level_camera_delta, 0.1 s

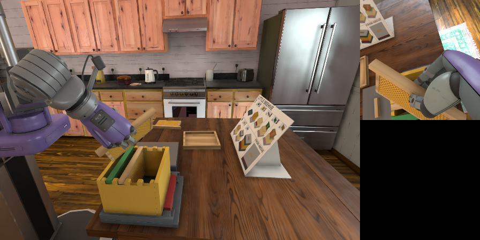R -146 202 445, 0 57 82, 74 55 -38, 14, tips 15 32 122, 21 61 122, 3 61 123, -13 60 119, -28 59 108. Base. Camera 494, -1 37 93, 100 3 0

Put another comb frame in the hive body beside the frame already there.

R503495511487488491487t500518493i499493498m500495498r500497499l500500500 B500500500
